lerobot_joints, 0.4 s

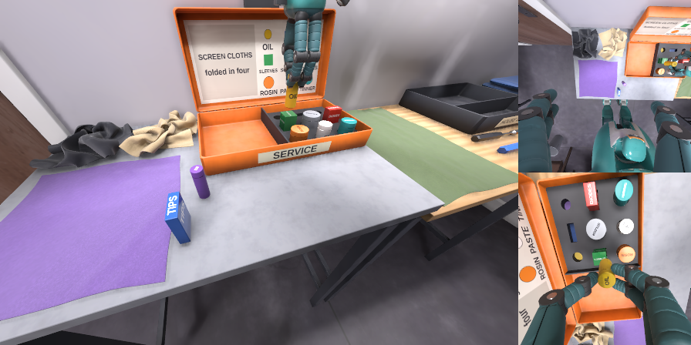R joints 99 52 -92 79 -76 77 48, 540 -186 139, 0 1 -100, -100 4 0, 15, tips 0 -16 146, 12 17 147, -12 17 146. L joints 126 49 -75 61 -66 115 -44, 483 147 469, 0 0 -100, 0 -100 0, 126, tips 0 75 145, 12 -74 147, -12 -74 147. Torso joints 485. Base. Head -15 42. Camera 189 -22 227, 72 -19 -67, -26 -97 0
{"right_j1.pos": 99.5, "right_j2.pos": 52.0, "right_j3.pos": -92.1, "right_j4.pos": 79.3, "right_j5.pos": -76.0, "right_j6.pos": 76.9, "right_j7.pos": 47.6, "right_grip.pos": 12, "right_thumb_x.pos": 0.0, "right_thumb_y.pos": -15.9, "right_thumb_z.pos": 145.6, "right_index_x.pos": 11.5, "right_index_y.pos": 16.6, "right_index_z.pos": 147.0, "right_middle_x.pos": -11.5, "right_middle_y.pos": 16.6, "right_middle_z.pos": 146.2, "left_j1.pos": 125.5, "left_j2.pos": 48.7, "left_j3.pos": -75.3, "left_j4.pos": 61.2, "left_j5.pos": -65.6, "left_j6.pos": 115.3, "left_j7.pos": -43.9, "left_grip.pos": 100, "left_thumb_x.pos": 0.0, "left_thumb_y.pos": 75.1, "left_thumb_z.pos": 145.4, "left_index_x.pos": 11.5, "left_index_y.pos": -74.0, "left_index_z.pos": 146.5, "left_middle_x.pos": -11.5, "left_middle_y.pos": -74.1, "left_middle_z.pos": 146.5, "t1.pos": 484.5, "forward.pos": 0.0, "left.pos": 0.0, "turn_left.pos": 0.0, "pan.pos": -15.0, "tilt.pos": 42.0}

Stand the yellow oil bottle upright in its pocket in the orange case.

{"right_j1.pos": 97.8, "right_j2.pos": 41.0, "right_j3.pos": -90.9, "right_j4.pos": 55.1, "right_j5.pos": -74.9, "right_j6.pos": 79.9, "right_j7.pos": 34.6, "right_grip.pos": 0, "right_thumb_x.pos": 0.0, "right_thumb_y.pos": -6.9, "right_thumb_z.pos": 141.6, "right_index_x.pos": 11.5, "right_index_y.pos": 8.6, "right_index_z.pos": 144.0, "right_middle_x.pos": -11.5, "right_middle_y.pos": 11.1, "right_middle_z.pos": 144.2, "left_j1.pos": 125.5, "left_j2.pos": 48.7, "left_j3.pos": -75.3, "left_j4.pos": 61.2, "left_j5.pos": -65.6, "left_j6.pos": 115.3, "left_j7.pos": -43.9, "left_grip.pos": 100, "left_thumb_x.pos": 0.0, "left_thumb_y.pos": 75.1, "left_thumb_z.pos": 145.4, "left_index_x.pos": 11.5, "left_index_y.pos": -74.0, "left_index_z.pos": 146.5, "left_middle_x.pos": -11.5, "left_middle_y.pos": -74.1, "left_middle_z.pos": 146.5, "t1.pos": 484.5, "forward.pos": 0.0, "left.pos": 0.0, "turn_left.pos": 0.0, "pan.pos": -15.0, "tilt.pos": 42.0}
